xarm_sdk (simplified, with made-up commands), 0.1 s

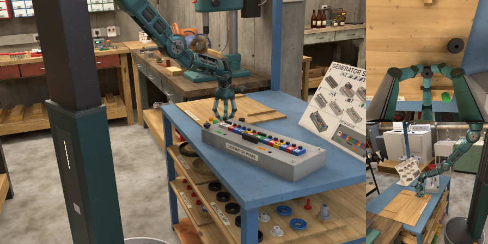R 562 -59 30, 0 0 -100, -79 -61 0, 21, tips 0 -18 152, 16 9 152, -18 10 152. Base. Camera -604 -1105 576, 62 71 -34, 74 -67 -6
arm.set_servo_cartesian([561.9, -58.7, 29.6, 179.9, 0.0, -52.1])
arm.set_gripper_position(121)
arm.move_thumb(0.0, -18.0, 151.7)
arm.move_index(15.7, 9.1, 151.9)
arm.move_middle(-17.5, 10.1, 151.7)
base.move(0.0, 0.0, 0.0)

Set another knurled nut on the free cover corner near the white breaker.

arm.set_servo_cartesian([562.0, -58.8, 49.0, 180.0, 0.0, -52.1])
arm.set_gripper_position(37)
arm.move_thumb(0.0, -3.4, 144.5)
arm.move_index(-3.2, -2.3, 140.6)
arm.move_middle(1.7, -1.4, 140.3)
